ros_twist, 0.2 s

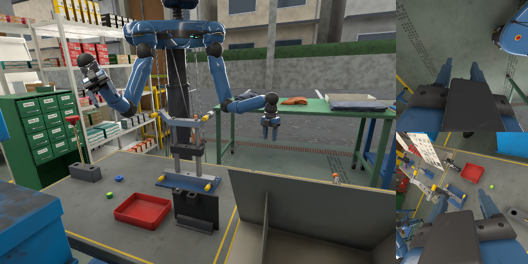R 558 -424 1108, 71 30 -64, 3 -92 -40, 72. L 477 399 796, 2 1 -100, -89 -46 -2, 44. Base. Camera 1465 -320 1231, -91 27 -31, 30 95 -4

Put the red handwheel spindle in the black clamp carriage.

right_twist: {linear: {x: -0.002, y: -0.001, z: 0.001}, angular: {x: 0.00, y: 0.00, z: 0.00}}
right_gripper: {position: 0.072}
left_twist: {linear: {x: 0.000, y: 0.000, z: 0.000}, angular: {x: 0.00, y: 0.00, z: 0.00}}
left_gripper: {position: 0.044}
cmd_vel: {linear: {x: -0.161, y: -0.110}, angular: {z: 0.00}}
